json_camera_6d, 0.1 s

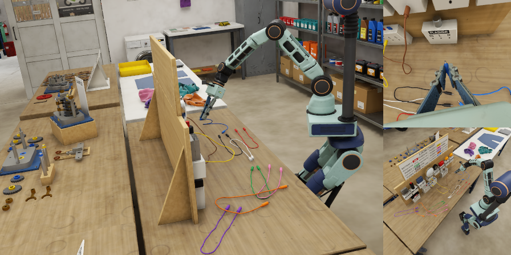R 67 -65 2234, -42 91 4, -47 -25 85, 10. Base. Camera 855, -10 -93 -34
{"arm": {"position": [0.067, -0.065, 2.234], "rotation": [-0.776, -0.338, -0.533, -0.470, -0.254, 0.845], "gripper": 0.010}, "base": [0.000, 0.000, 0.000]}

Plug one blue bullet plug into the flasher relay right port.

{"arm": {"position": [0.047, -0.046, 2.223], "rotation": [-0.824, -0.372, -0.427, -0.328, -0.300, 0.896], "gripper": 0.000}, "base": [0.000, 0.000, 0.000]}
